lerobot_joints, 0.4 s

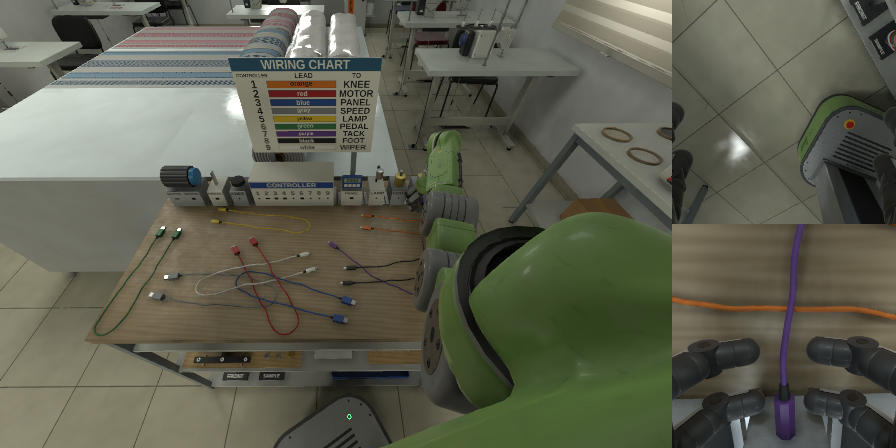R joints 46 49 20 22 142 114 37, 499 -625 27, -2 2 -100, 50 86 0, 27, tips 18 -21 131, 18 21 131, -18 20 131, -18 -21 131. L joints 54 -23 68 68 60 -148 118, 299 498 26, 0 0 -100, 38 -93 0, 126, tips 18 74 147, 18 -74 147, -18 -74 147, -18 74 147. Torso joints 706. Base. Head -30 50. Camera 100 -40 699, 56 -32 -76, -50 -87 0
{"right_j1.pos": 45.5, "right_j2.pos": 49.0, "right_j3.pos": 20.4, "right_j4.pos": 22.4, "right_j5.pos": 142.2, "right_j6.pos": 114.0, "right_j7.pos": 37.1, "right_grip.pos": 21, "right_thumb_x.pos": 18.5, "right_thumb_y.pos": -21.3, "right_thumb_z.pos": 130.9, "right_index_x.pos": 18.4, "right_index_y.pos": 21.3, "right_index_z.pos": 130.7, "right_middle_x.pos": -18.4, "right_middle_y.pos": 20.2, "right_middle_z.pos": 130.8, "right_ring_x.pos": -18.4, "right_ring_y.pos": -20.6, "right_ring_z.pos": 130.9, "left_j1.pos": 54.1, "left_j2.pos": -23.4, "left_j3.pos": 67.7, "left_j4.pos": 68.5, "left_j5.pos": 60.1, "left_j6.pos": -148.1, "left_j7.pos": 118.3, "left_grip.pos": 100, "left_thumb_x.pos": 18.4, "left_thumb_y.pos": 74.0, "left_thumb_z.pos": 146.6, "left_index_x.pos": 18.4, "left_index_y.pos": -74.1, "left_index_z.pos": 146.5, "left_middle_x.pos": -18.4, "left_middle_y.pos": -74.1, "left_middle_z.pos": 146.5, "left_ring_x.pos": -18.4, "left_ring_y.pos": 74.1, "left_ring_z.pos": 146.5, "t1.pos": 706.4, "forward.pos": 0.0, "left.pos": 0.0, "turn_left.pos": 0.0, "pan.pos": -30.0, "tilt.pos": 49.7}

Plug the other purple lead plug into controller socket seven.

{"right_j1.pos": 45.6, "right_j2.pos": 47.0, "right_j3.pos": 24.2, "right_j4.pos": 22.8, "right_j5.pos": 140.4, "right_j6.pos": 117.3, "right_j7.pos": 35.2, "right_grip.pos": 18, "right_thumb_x.pos": 18.5, "right_thumb_y.pos": -19.5, "right_thumb_z.pos": 130.8, "right_index_x.pos": 18.4, "right_index_y.pos": 19.2, "right_index_z.pos": 130.7, "right_middle_x.pos": -18.4, "right_middle_y.pos": 19.0, "right_middle_z.pos": 130.8, "right_ring_x.pos": -18.4, "right_ring_y.pos": -19.6, "right_ring_z.pos": 130.7, "left_j1.pos": 54.1, "left_j2.pos": -23.4, "left_j3.pos": 67.7, "left_j4.pos": 68.5, "left_j5.pos": 60.1, "left_j6.pos": -148.1, "left_j7.pos": 118.3, "left_grip.pos": 100, "left_thumb_x.pos": 18.4, "left_thumb_y.pos": 74.0, "left_thumb_z.pos": 146.6, "left_index_x.pos": 18.4, "left_index_y.pos": -74.1, "left_index_z.pos": 146.5, "left_middle_x.pos": -18.4, "left_middle_y.pos": -74.1, "left_middle_z.pos": 146.5, "left_ring_x.pos": -18.4, "left_ring_y.pos": 74.1, "left_ring_z.pos": 146.5, "t1.pos": 706.4, "forward.pos": 0.0, "left.pos": 0.0, "turn_left.pos": 0.0, "pan.pos": -30.0, "tilt.pos": 49.7}
